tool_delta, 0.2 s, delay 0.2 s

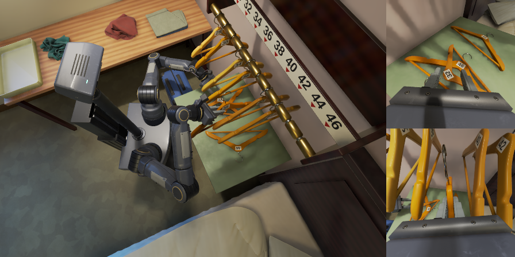R 90 756 340, 78 55 31, 48 -20 -85, 14. L 113 1118 648, 65 59 -48, -59 0 -81, 50. Base. Camera 1966, -4 95 32, 100 4 0

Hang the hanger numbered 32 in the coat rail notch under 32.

R598516495501505520486 L500500500500500500500 B500500500
